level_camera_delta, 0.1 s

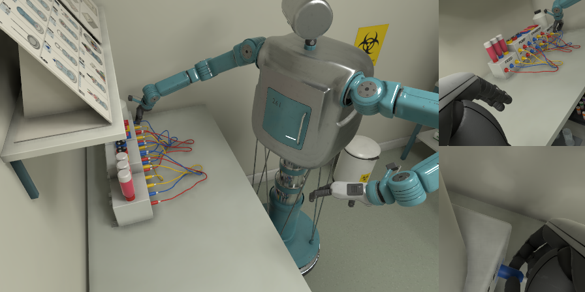R -424 933 1298, -36 86 -37, -24 30 92, 0, tips 14 37 105, 18 58 108, 7 45 62. L 336 728 623, -9 93 37, 98 16 -14, 96, tips 15 12 123, 21 -106 124, 4 -106 125. Base. Camera 978, 0 64 77, 100 0 0

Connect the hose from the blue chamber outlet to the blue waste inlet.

R495498497499499502500t509526481i507473478m500500500 L498501499500500500500 B500500500
